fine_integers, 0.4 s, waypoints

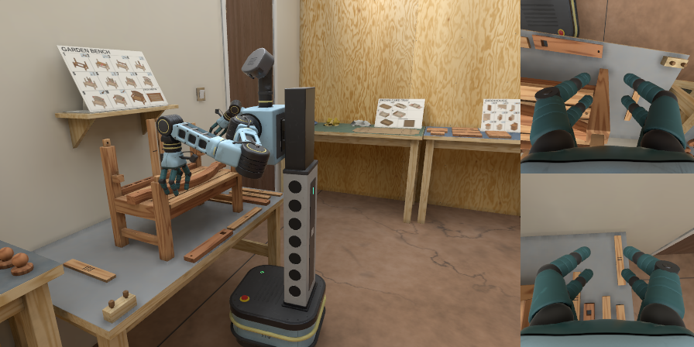R 502 -349 350, 68 -10 -73, -16 -99 -1, 43, tips 19 -30 131, 19 29 131, -19 29 131, -19 -30 131. L 216 468 296, 0 0 -100, 0 100 0, 43, tips 18 30 131, 19 -30 131, -19 -30 131, -19 30 131. Base. Camera -449 1376 648, 35 -90 -27, -93 -36 -3
50155,-34865,34957,28679,-2335,11435,4303,1868,-2975,13052,1857,2948,13055,-1857,2933,13061,-1857,-2990,13084,21615,46787,29558,60,-31397,-4,4345,1835,2958,13052,1857,-3007,13093,-1857,-2995,13089,-1857,2957,13055,0,0,0

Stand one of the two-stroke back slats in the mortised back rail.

50018,-34804,35059,28564,-2361,11599,4329,1868,-2946,13052,1857,2972,13056,-1857,2958,13062,-1857,-2939,13088,21615,46787,29558,59,-31413,13,4367,1835,2875,13058,1857,-3026,13096,-1857,-3017,13093,-1857,2891,13056,2164,-5985,315
